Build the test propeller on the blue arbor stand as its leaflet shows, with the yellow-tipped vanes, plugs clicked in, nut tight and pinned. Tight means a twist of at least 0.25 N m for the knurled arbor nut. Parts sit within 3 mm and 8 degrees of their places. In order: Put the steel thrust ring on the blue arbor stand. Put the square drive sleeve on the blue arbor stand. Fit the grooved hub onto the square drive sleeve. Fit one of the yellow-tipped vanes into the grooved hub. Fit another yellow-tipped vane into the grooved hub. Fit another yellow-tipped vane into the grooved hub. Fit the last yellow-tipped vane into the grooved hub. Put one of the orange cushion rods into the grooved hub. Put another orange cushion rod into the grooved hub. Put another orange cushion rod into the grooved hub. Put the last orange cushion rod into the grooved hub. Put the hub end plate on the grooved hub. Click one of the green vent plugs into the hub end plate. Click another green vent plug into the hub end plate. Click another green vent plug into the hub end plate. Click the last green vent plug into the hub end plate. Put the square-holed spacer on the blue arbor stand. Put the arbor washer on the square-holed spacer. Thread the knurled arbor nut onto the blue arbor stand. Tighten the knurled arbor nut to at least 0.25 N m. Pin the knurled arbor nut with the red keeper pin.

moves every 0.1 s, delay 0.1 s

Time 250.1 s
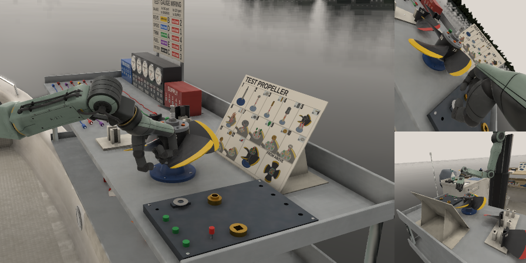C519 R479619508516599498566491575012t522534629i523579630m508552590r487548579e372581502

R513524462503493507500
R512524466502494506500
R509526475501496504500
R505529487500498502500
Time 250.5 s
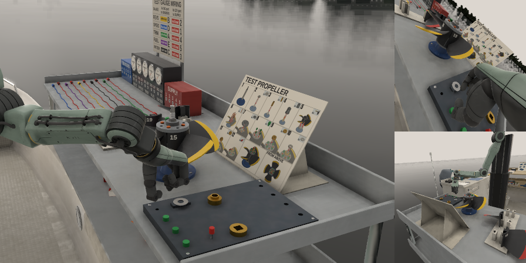C519 R485629491505600504557493582012t522534629i523579630m508552590r487548579e389575492

R501527496500499501500
R500520499
R500513500
R500509500
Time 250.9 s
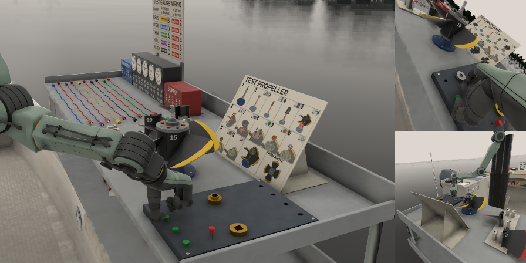C519 R486641487503600506555494583012t522534629i523579630m508552590r487548579e394572489

R500506500
hold
hold
hold
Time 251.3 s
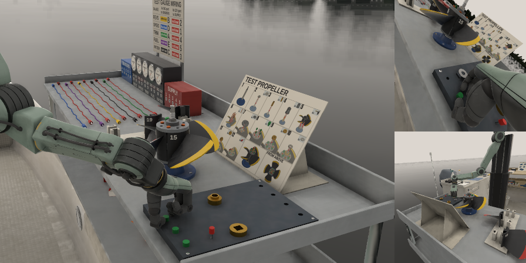C519 R486643487503600505555494583012t522534628i523579630m508552590r487548579e394572489

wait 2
R499501500t500499501
R498501499500501499500
hold
R499501500500500500500
hold
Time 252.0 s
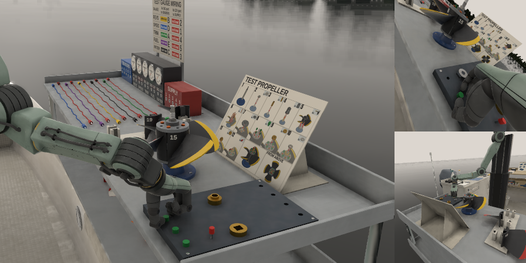C519 R486643487504600505556494583012t522535628i523579630m508552590r487548579e393572489

hold
Rt500503500i500497500
Rt500504500i500495500
hold
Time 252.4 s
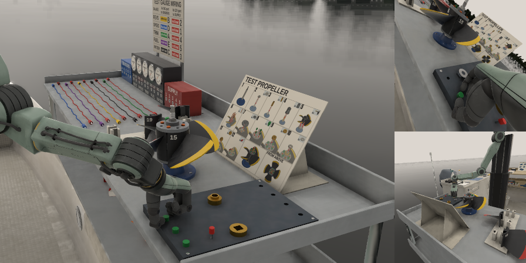C519 R486643487503600505556494583010t522536628i523577630m508552590r487548579e393572489

Ri500495500
Ri500495500
Rt500501501i500495500
Rt500499501i500498500
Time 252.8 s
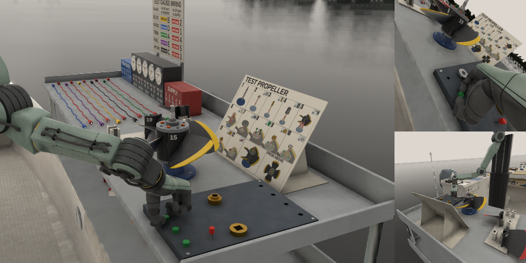C519 R486643487504600505556494583005t522539628i524572631m508552590r487548579e393572489

Rt501501499i501498498m500500499
Rt501504498i501495497m500500496r500500497
Rt501507497i501493496r500500496
R500499500m500500496
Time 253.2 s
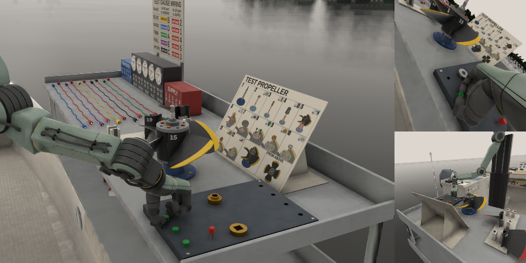C519 R486643487503600505556494583003t522539628i525570630m508552587r487548578e393572489

R500497500t501508497i501492497m500500496r500500497
R500493500r500500497
R500489500m500500496r500500497
R500483501t501508497m500500496r500501497
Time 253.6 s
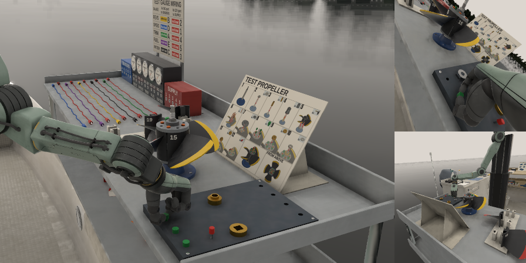C519 R486641487504600505556494583002t522540628i524569630m508553583r487549574e393572489

R501475503500499500500r500501497
R506471513500496500500m500500497r500501497
R513472527500492500500m500501497r500501497
R518475538500488501500
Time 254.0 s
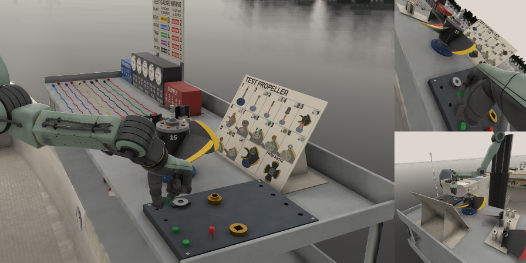C519 R488630491504600505552494585002t522540628i524569630m508553578r487550570e393572490

R520478543500486501500
R521480544500486500500m500501499r500502499
R520480544501486500500
R520479544501486500500
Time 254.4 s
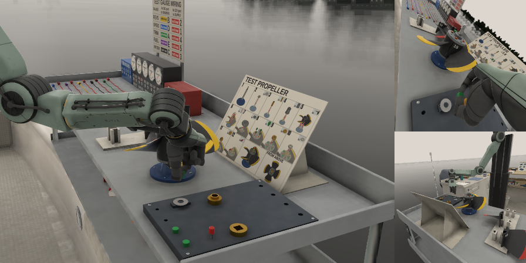C519 R496621510502600505534495594003t522540628i524569630m508554576r487551568e404567494

R520479544501486500500
R519480545501486500500
R517480546500486500500
R510480547500486500500
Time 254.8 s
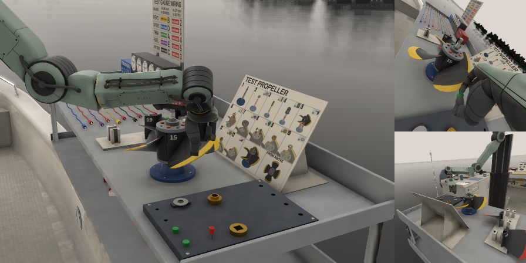C519 R505612530501600506513494599003t522540628i524569630m508554576r487552568e418557501

R503481548501485500500
R495482548501485500500
R488483548500486500500
R483485547500486500500
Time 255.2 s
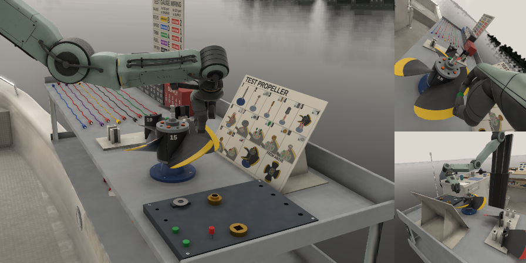C519 R505604551499600506490494599003t522540628i524569630m508554576r487552568e428548511

R480486546501486500500
R481492543501487500500
R483503536500489500500
R488510524500493501500
